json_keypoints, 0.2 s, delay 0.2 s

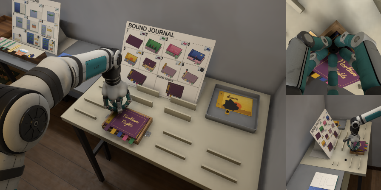R 596 400 53, 0 0 -100, 28 -96 0, 22, tips 0 -18 145, 17 -7 145, 11 16 146, -12 14 146, -16 -6 146. Base. Camera 347 -121 703, 41 56 -72, 78 -62 -3
{"arm": {"points": [595.7, 400.7, 172.8, 589.9, 420.3, 52.8, 601.4, 380.4, 52.9], "thumb": [0.0, -18.0, 145.3], "index": [17.2, -6.5, 145.5], "middle": [10.8, 16.4, 145.5], "ring": [-12.0, 14.4, 145.6], "little": [-16.5, -5.6, 145.9]}, "base": [0.0, 0.0, 0.000]}

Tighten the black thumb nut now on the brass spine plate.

{"arm": {"points": [595.8, 401.3, 172.5, 574.5, 410.9, 52.5, 617.4, 390.4, 52.6], "thumb": [0.0, -20.6, 145.8], "index": [21.2, -6.7, 146.6], "middle": [12.5, 18.3, 145.9], "ring": [-13.4, 17.6, 146.8], "little": [-20.7, -7.0, 146.7]}, "base": [0.0, 0.1, 0.000]}
